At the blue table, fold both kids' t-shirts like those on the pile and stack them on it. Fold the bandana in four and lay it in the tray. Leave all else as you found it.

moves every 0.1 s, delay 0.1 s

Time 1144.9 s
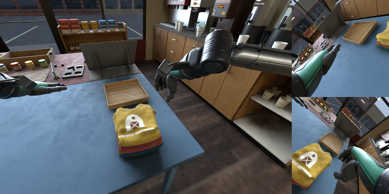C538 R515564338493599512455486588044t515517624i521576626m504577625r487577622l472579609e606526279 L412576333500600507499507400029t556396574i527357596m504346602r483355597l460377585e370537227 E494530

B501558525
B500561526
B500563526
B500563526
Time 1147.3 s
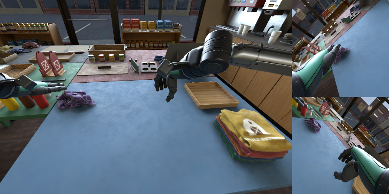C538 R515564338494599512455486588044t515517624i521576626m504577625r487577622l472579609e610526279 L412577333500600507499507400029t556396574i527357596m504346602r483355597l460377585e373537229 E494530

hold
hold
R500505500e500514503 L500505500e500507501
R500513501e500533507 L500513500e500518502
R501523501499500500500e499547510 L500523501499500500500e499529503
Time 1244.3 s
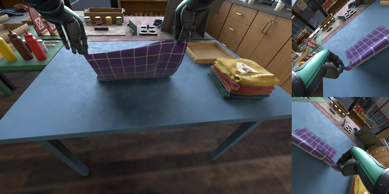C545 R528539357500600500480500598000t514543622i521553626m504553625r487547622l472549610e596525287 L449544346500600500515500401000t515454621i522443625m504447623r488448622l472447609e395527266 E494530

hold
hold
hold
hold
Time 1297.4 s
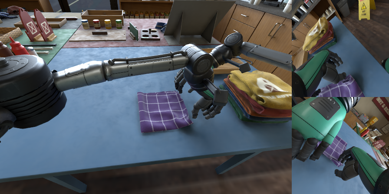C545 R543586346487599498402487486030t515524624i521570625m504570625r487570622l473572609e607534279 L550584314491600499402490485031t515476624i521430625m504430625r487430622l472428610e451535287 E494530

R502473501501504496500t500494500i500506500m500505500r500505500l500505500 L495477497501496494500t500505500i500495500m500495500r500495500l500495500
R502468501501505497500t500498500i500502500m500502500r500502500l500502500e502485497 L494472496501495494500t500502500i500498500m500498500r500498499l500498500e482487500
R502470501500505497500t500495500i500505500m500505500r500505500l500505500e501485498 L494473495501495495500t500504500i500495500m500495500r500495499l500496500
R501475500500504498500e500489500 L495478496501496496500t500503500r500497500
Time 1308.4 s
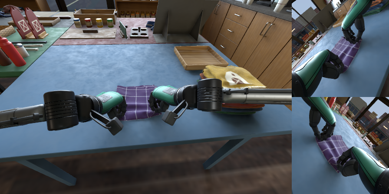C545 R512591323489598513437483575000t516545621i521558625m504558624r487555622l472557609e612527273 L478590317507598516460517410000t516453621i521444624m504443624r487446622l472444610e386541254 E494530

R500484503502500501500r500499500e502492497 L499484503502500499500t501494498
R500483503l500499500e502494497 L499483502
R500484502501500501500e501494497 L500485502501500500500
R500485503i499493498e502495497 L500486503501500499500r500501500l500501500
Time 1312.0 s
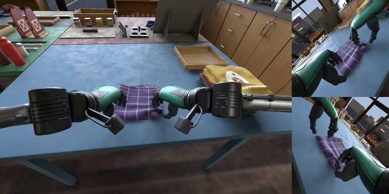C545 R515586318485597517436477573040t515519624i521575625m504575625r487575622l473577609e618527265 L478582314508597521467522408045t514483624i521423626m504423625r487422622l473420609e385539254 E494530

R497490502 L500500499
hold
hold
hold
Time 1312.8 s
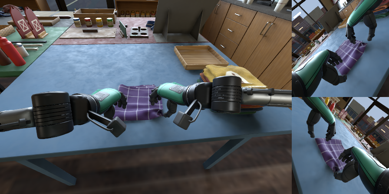C545 R514584319485597517436478573046t515516624i521577625m504577625r487577622l473580609e616526266 L478584314507598521468522408045t514483624i521423626m504423625r487422622l473420609e385540254 E494530

R495512498500504500500 L500512500
R496509499500503500500 L499509500
R498505499
Rt501500500 L500502500
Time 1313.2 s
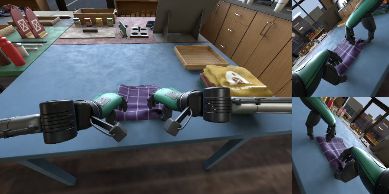C545 R512589318486597518440478576046t514516624i521577625m504577625r487577622l473580609e614527270 L478588314507597521468522408045t515483624i521423626m504423625r487422622l473420609e385542254 E494530

R500503500
Rt502499501 Lt501502500
Rt502501501i500498500m500498500r500498500l500498500 Lt501499500i500502500m500502500r500502500l500502500
R500503501501500501500t502504500i500497500r500494500l500494500 L500502501501500499500t501495500i499504500m500501500
R499503502502500501500t502510498i500495499m501497499l500494500 L500502502502500499500t501490499i499506499m500502499r500505500l500505500
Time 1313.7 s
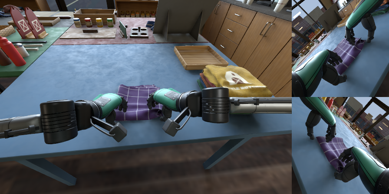C545 R511589318487598517440478577044t513517624i521577625m504577625r487577622l473579609e614527271 L478588314507597521468522408045t514483624i521424626m504423625r487423622l473421609e385542254 E494530

R499504502503500502500t503516497i500492499m501496499r500495500l500495500 L500503502503500499500t502484497i499508498m500503499
R499503503503500503500t502513498i500494499r500497500l500497500 L500502503504500499500t501487498m500504500r500505500l500505500
R500501501504500503500t501512498i500493499m500495499r500497500l500497500 L501501501504500498500t501489498i500506499m500505500
R500499501505500503500t501508498i500494499m500495499r500496500l500496500 L501499500505500498500t500496500r500505500l500505500
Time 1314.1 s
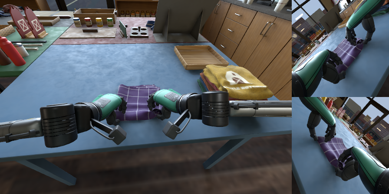C545 R511590318484597520440474576025t516531622i521569625m504573624r487571622l473573609e615529270 L478589315509597525468526409025t516469622i520432624m504426625r487428622l473426609e385543253 E494530

R499499500505500504500t500507498i500494499m500495499r500496500l500496500 L500499500506499498500t500494499i500505500m500505499r500505500l500505500
R499500501505500505500t500505499i500495499m500495500r500496500l500496500 L500500501506499498500t500494498i500505499m500505499r500506500l500505500
R500501501506500505500r500497500l500497500 L500501501507500498500t500493498i500505499m500505499l500504500
R500501501506500504500t500503500i500497500m500497500r500497500l500497500 L500501501507500497500t500495499i500504500m500504500r500504500l500504500
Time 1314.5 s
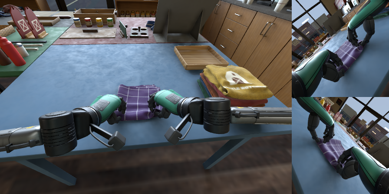C545 R511590319479594527442466574010t516539620i521562623m504567624r487566622l472568609e616532268 L479589315511594532470534411012t516462621i520438624m504432624r487434622l472432609e384545251 E494530

R499501500506500505500t500503500i500497500m500497500r500497500l500497500 L500501501508500497500i500503500
R499501500507500505500t500503500i500497500m500497500r500497500l500497500 L500501501508500497500t500497500i500503500m500503500r500503500l500503500
R500501500506500505500t500503500i500497500m500497500r500497500l500497500 L501501500507500498500t500497499i500504499r500503500l500503500
R500501501505500504500t500503499i500497500m500497500r500497500l500497500 L500501500506500498500t500496499m500503499r500503500l500503500
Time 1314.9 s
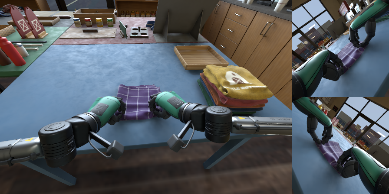C545 R510590320472589535445455570003t516543620i521559623m504563624r487562622l472564609e618536265 L479589316515589543471545416003t516457620i520442623m504436624r487438622l472436609e383548248 E494530

Rt500504499i500496499m500497500r500496500l500497500 Li500504499m500503500r500503500l500503500
Rm500497500l500497500 L500500500
Rt500504499i500496499 Lt500496499
Rt500505498i499495499m500497499r500498500l500498500 Lt500495499i500505499m501502500r500502500l500501500
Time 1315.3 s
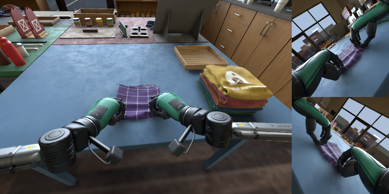C545 R510590320469587539446450568000t516543621i521558624m504560624r487558622l472560609e618538264 L479589316516587547472550418001t516456620i521442624m504439624r487442622l472440609e383550247 E494530

Rl500498500 Ll500502500
Rt500506498m500497499 Lt500494498i500506499m500503499r500502500
Rr500499500 Lm500504499r500502500l500502500
Rt501506498i500495498l500499500 Li500506498
Rt501506498i500494498m500497499 Lt500493498i500506498l500501500
Rr500499500 Li500507498m500503499r500501500l500501500
hold
Lt500493497m500504499r500501500l501502500
Rt501507498l500499500 Lt500492497i499508497r500502500
hold
Ri500493498 Lm500504498l500501500
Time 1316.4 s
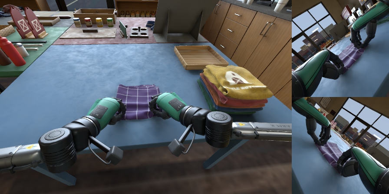C545 R510590320469587539446450568000t516544621i521558624m504558624r487555622l472557609e618537264 L479589316516587547472550418000t516455621i521443625m504441625r487446622l473444609e383550247 E494530

Rm500497499r500499500
hold
Rm500496499
Rt501507497l500499500 L500501500
Ri499492498
Rr500499500
Rt500508497
Ri500492497
Rm500496499
Rl500499500 B499500500
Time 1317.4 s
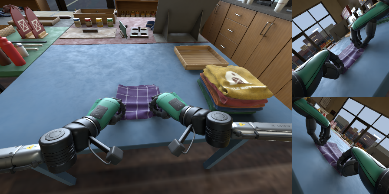C545 R510590320469587539446450568000t516544621i521557625m504557624r487553622l472555609e618538264 L479589316516587547472550418000t516455622i521443625m504441625r487447622l473445609e383550247 E494530

B490500500
Rt501509497i499492497r500499500 L500500500 B477500500
B468500500
B470500500
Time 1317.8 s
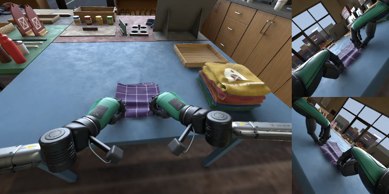C546 R510591320469587539446451568000t516545622i521557625m504557625r487553622l472555609e618537265 L479590316516587547472549418000t515454621i521445624m504442624r487447622l473445609e383549248 E494530

B482500500
Ri500491497m501497499l500499500 Lm500503499
Rr500499500
hold
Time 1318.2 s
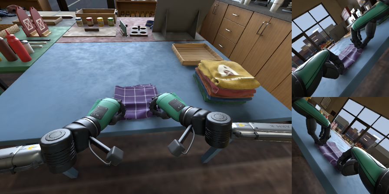C545 R510591320469587539446450568000t516545622i521557625m504555624r487552622l472554609e618538264 L479590316516587547472550418000t515453621i521446624m504443624r487447622l473445609e383550247 E494530

Rm500497499
Ri499491497
Rt500509497 Lm501503499
R500501501 Lt502494498
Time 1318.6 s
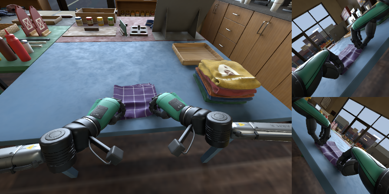C545 R510590320469587539446450568000t517545622i522557625m504554624r487551622l472554609e618538265 L479589317516587547472550418000t515453621i521445624m503443624r487447622l473445609e383550247 E494530

Rt500509496
Rt501510496i499491497m500497499r500499500l501499500
Li499507498r500501500l500501500
hold
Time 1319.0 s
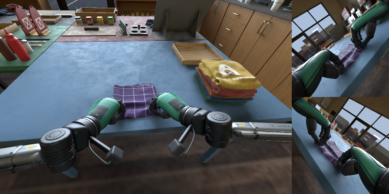C545 R510590320469587539446450568000t516545622i521556625m504554624r487551622l472553609e618538264 L479590316516587547472550418000t515453621i521445624m504443624r487447622l473445609e383550247 E494530

Rt501509496 L500500500499500500500i499507498
R500497501498500498500t500504499i499494498m500499500r500502500l499502500 L500498501497500501500t501499500i500504499m500502500r500498500l500498500
R499495502495500496500t500494501i500500499m500504500r500507500l500506500 L500496501495500502500t500509502i500497500m500498500r500493500l500493500
R499493503494500495500t499487502i500506500m500508501r501507500l500510500 L500494502493500503500t500514503i500493501m500495501r500490500l500492500
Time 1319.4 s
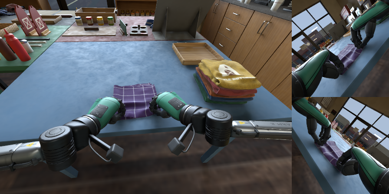C545 R510590320471588537445453569000t515545622i521556625m504554624r487551622l472554609e618537265 L479589317515588545471547417000t515454622i521445625m504443625r487447622l472445609e383549247 E494530

R499493504493500495500t500489502i500504500m500506501r500507500l500506500 L499494502491500503500i500494501m500496501r500493500l500493500
R498493505492500494500t500488502i500508501m500508501r500508500l500507500 L500494503491500503500t500510502i500493501m500494501r500493500l500493500
R498494506492501494500t500495500i500503500m500503500r500506500 L500495503491500504500t500504501i500497500m500497500r500497500l500496500
R498496508492501494500t500495500i500504500m500504500r500506500l500506500 L499496504490500504500t500504500i500496500m500496500r500497500l500496500
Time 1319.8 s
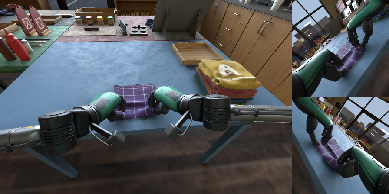C545 R509587322478594528442465574015t515532625i521562625m504562625r488561622l472563609e616532268 L479587317512594533470535411016t515468625i521438626m504438626r487437622l472435609e384545251 E494530

R498497510492501494500t500498500r500503500l500503500 L499497506490501503500t500502500i500498500m500499500
R497497512492501494500t500498500i500502500l500503500 L500497507491501503500t500502500i500498500m500498500r500498500l500498500
R497497513492502494500l500501500 L499497507491501504500m500499500
R498498512493502495500e487485512 L499498506492501503500
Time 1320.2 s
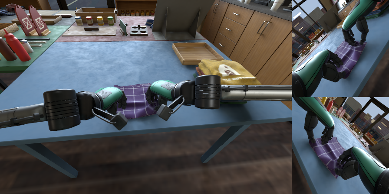C545 R509586326487598517441479578021t515529624i521565625m504565625r488565622l473567609e611526274 L478586319507598520468521408021t515471625i521435626m504435625r487435622l472432609e386542255 E494530

R499498509496501497500 L500498505495501502500
R500498504498501498500
hold
hold
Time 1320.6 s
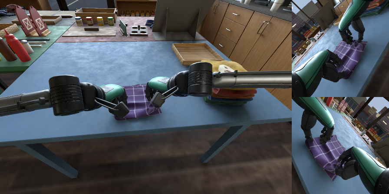C545 R509586329492599511442487580022t515528624i521565625m504565625r488565622l472568609e607522278 L478586321505599513466514407022t515471625i521435626m504435625r487434622l472432609e388540258 E494530

hold
hold
R500504500 L500503500499500500500
R500507501 L500506500
R499509501499500499500 L500508501499500500500
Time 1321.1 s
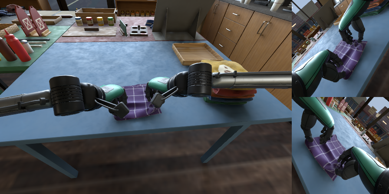C545 R509587329492599511442486580022t515528624i521565625m504565625r488565622l472568609e606523278 L478587321505599513466513407022t515471625i521435626m504435625r487434622l472432609e388540258 E494530

R500508501 L500507501499500501500
R500505501
hold
hold
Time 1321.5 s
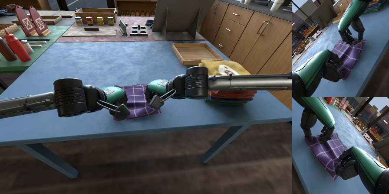C545 R509590330493599510442488580022t515528624i521565625m504565625r488565622l472568609e606524279 L478589321504599511466512407022t515471625i521435626m504435625r487434622l472432609e389541259 E494530

hold
R500502500 L500502500
R500504500 L500504500
hold
R500504500 Lt501501500
Rt500500501
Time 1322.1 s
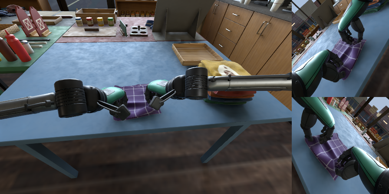C545 R508590330493599511442487580021t515529624i521565625m504565625r488565622l472568609e605524280 L478589321504599512466512407021t514471624i521435626m504435625r487434622l472432609e389542259 E494530

Lt501502500
Rt500498501i500501500m500501500r500502500l500501500
R501504499
R501504497499500500500t501496500i500502500m500502500r500502500l500502500 L500503500t502502500
R502504495t501494500i500502500m500502500r500502500l500502500
R502503493m500502500
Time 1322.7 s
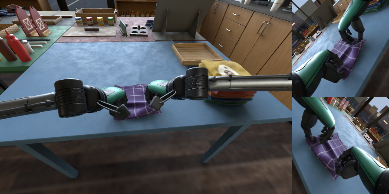C545 R509590329493599510442488580021t514530624i521566625m504566625r488567622l472569609e606524279 L478589321504599512466512407021t514471624i521435626m504435625r487434622l472432609e389541259 E494530

R502503492t501489501i500503500m500503500r500503500l500503500 L500503499t502502501
R502502491499500500500t501489502
R503502492t502487501i500504500m500504500r500503500l500504500 L500502499t502503501
R502503492499500499500t502488501
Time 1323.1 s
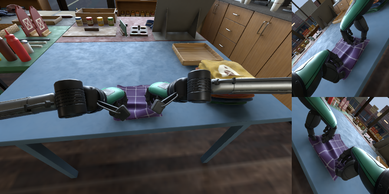C545 R510590326493599509441488580029t515526624i521569625m504570625r488570622l472572609e608524277 L478589321504599512466512407021t515470624i521435626m504435625r487434622l472432609e389541259 E494530

R502503494t501488501i500503500m500503500r500503500l500503500 L500503499
R502503495t501489501
Rt500490501 Lt502504502
hold
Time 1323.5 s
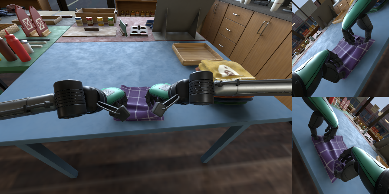C545 R510590324494599509441489580037t516520624i521573625m504573625r487573622l472575609e608524277 L478589321504599512466512407021t515470624i521435626m504435625r487434622l472432609e389542259 E494530

Lt501505502
Rt499493501
Lt501506501
Rt499494501
Lt501507501 B498500500
Rt499494500 B496500500
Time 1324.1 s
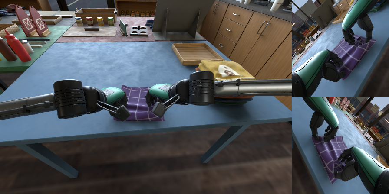C545 R510590324494599509441490580039t516519625i521573625m504573625r487574622l472575609e608524277 L478589321504599512466512407020t515470624i521435626m504435625r487434622l472432609e389541258 E494530

Rt499495500 B495500500
Rt499494500 B494500500
Lt501507501 B493500500
Rt499494501 L500503499t501508501 B492500500
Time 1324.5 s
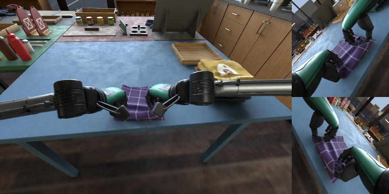C545 R510590324494599509441490580038t514520624i521573625m504573625r487574622l472575609e608524277 L478589321504599512466512407020t515470624i521435626m504435625r487434622l472432609e389541259 E494530

Rt500494501 B492500500
Rt500495501 B491500500
Rt501495501 B490500500
B489500500
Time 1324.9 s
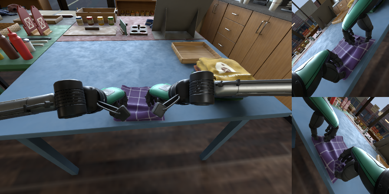C545 R510590324494599509441490580037t514521624i521573625m504573625r487574622l472575609e608524277 L478589320504599512466512407022t516472624i521435626m504435625r487434622l472432609e389541259 E494530

B489500500
Rt502494501 B489500500
B490500500
Lt499506502 B490500500
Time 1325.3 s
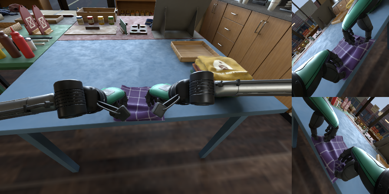C545 R510590324494599509441490580037t514521625i521573625m504573625r487574622l472575609e608524278 L478589321504599512466512407022t516472624i521435626m504435625r487434622l472432609e389542259 E494530

B490500500
Rt502494500 B491500500
Lt500507501 B492500500
B493500500
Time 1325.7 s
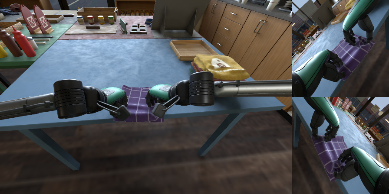C545 R510591323494599509441490580042t516516625i521573625m504573625r487574622l472575609e608525277 L478589320504599511466512407025t515474626i521435626m504435625r487434622l472432609e389542259 E494530

Rt499502500m500499500r500498500l500498500 B494500500
Rt499510499i500497500m500498500r500494500l500494500 Lt500500499 B495500500
Rt500516497i500493499m500496499 Lt500495499 B496500500
Rt501518496i499491498m500495498r500495500 Lt500494499
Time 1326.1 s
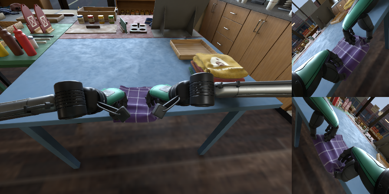C545 R510591323494599509441490580036t515521624i521571625m504572625r487570622l472572609e608525277 L478590320504599512466512407028t515477625i521435626m504434625r487434622l472432609e389542259 E494530

Rt500509498i500494499m500496499r500496500l500496500 B499500500
Rt500501500i500499500r500496500 B494500500
Rt499496502m500499501l500497500 Lm500501500 B488500500
Rt499495502r500497500l500497500 B488500500
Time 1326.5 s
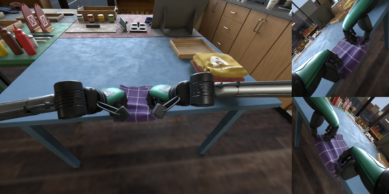C545 R510591323494599508441490580019t516532622i521565624m504567624r487565622l472567609e608524276 L478590320504599512466512407023t515472625i521435626m504434625r487434622l472432609e389541258 E494530

Rt500496502i500501501
Rm500499500r500498500l500498500
Rt500496501i500504501m500503501r500507500l500507500
Rt500493500i500506500m500506500r500508499l501510500
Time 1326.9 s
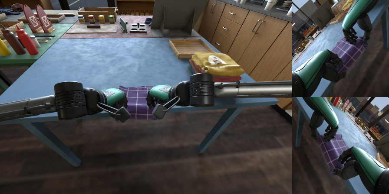C545 R510591323494599509441490580024t515527624i521566625m504567625r488562622l472565609e608525276 L478590320504599512466512407021t515472625i521435626m504436625r487434622l472432609e389542258 E494530

Ri500506500 Lm500498501
Rt500496500i500504500m500504500r500506500l500505500 Lm500497501
hold
hold
